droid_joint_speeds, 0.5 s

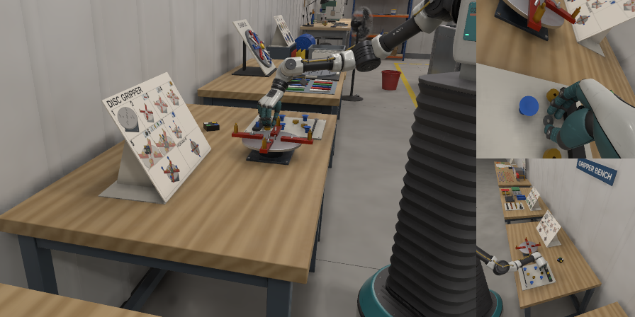R joints 12 52 66 77 -59 -49, 431 -561 843, 0 0 -100, 93 38 0, 15, tips 15 32 124, 24 62 125, 7 62 125, -10 40 66, -22 39 60. Torso joints 412. Base. Camera 1262 847 1327, -41 -84 -36, -90 43 1

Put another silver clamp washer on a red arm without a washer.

[0.01, 0.00, -0.01, 0.00, 0.00, -0.01, 0.94, 0.000, 0.009, -0.001, 0.000, -0.012, 0.000, 0.000, -0.012, 0.000, 0.000, 0.000, 0.000, 0.000, 0.000, 0.000, 0.000, 0.000, 0.000, 0.000]
